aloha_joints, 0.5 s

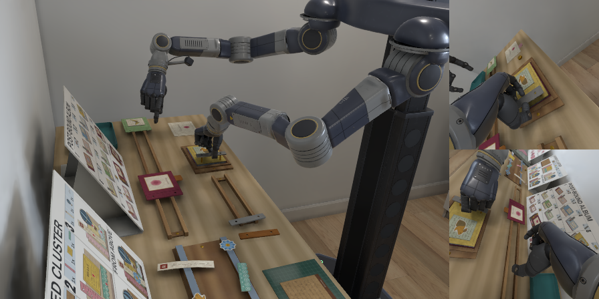R joints 51 74 -72 53 101 -79 -74, 586 -323 142, 5 -1 -100, 35 94 1, 46, tips 15 6 124, 15 88 125, 6 44 74, -10 40 66, -21 39 59. L joints -2 61 -83 66 75 -48 -30, 444 -181 40, 7 -3 -100, 0 100 -3, 7, tips 17 -31 107, 18 -61 108, 6 -44 66, -10 -42 60, -21 -41 54. Torso joints 590. Base. Camera 815 923 639, -32 -84 -44, -94 33 4
[-0.028, 1.069, -1.441, 1.158, 1.313, -0.843, -0.529, 0.07, 0.017, -0.031, 0.107, 0.018, -0.061, 0.108, 0.006, -0.044, 0.066, -0.010, -0.042, 0.060, -0.021, -0.041, 0.054, 0.884, 1.292, -1.256, 0.923, 1.767, -1.384, -1.286, 0.48, 0.015, 0.006, 0.124, 0.015, 0.088, 0.125, 0.006, 0.044, 0.074, -0.010, 0.040, 0.066, -0.021, 0.039, 0.059, 0.590, 0.000, 0.000, 0.000]

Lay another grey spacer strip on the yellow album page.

[-0.026, 1.054, -1.431, 1.146, 1.329, -0.833, -0.546, 0.03, 0.017, -0.033, 0.106, 0.018, -0.058, 0.107, 0.006, -0.044, 0.067, -0.010, -0.042, 0.059, -0.021, -0.041, 0.054, 0.884, 1.291, -1.256, 0.923, 1.767, -1.384, -1.286, 0.48, 0.015, 0.005, 0.124, 0.015, 0.089, 0.125, 0.006, 0.044, 0.075, -0.010, 0.041, 0.066, -0.021, 0.039, 0.059, 0.590, 0.000, 0.000, 0.000]
